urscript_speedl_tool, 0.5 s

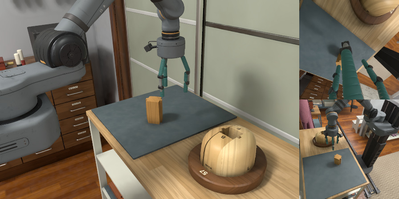R 62 420 937, -1 100 0, 34 0 -94, 95. Base. Camera 612, -2 44 90, 100 5 0

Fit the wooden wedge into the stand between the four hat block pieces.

speedl(in_tool([-0.047, -0.132, 0.036, 0.00, 0.01, 0.21]), a=5)
rq_move(65)
set_base([0.000, 0.000, 0.000])
